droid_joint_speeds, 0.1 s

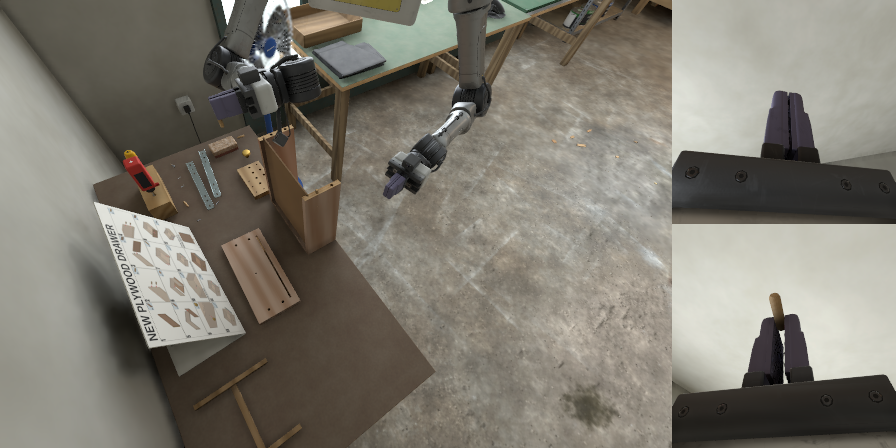R joints 45 15 -54 105 -48 -114 81, 571 -169 1302, 67 -74 -8, 73 62 30, 6. L joints -3 25 -16 110 40 -10 -16, 517 197 1120, 90 -43 0, 43 90 0, 0. Torso joints 582. Base. Camera 1007 170 1700, -52 -10 -85, -27 96 5

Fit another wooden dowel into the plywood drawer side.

[-0.57, -0.54, 0.15, 0.04, -0.73, 0.34, -0.08, 1.00, 0.00, -0.01, -0.01, -0.01, 0.00, 0.01, 0.00, 0.95, 0.003, 0.000, 0.000, 0.00]
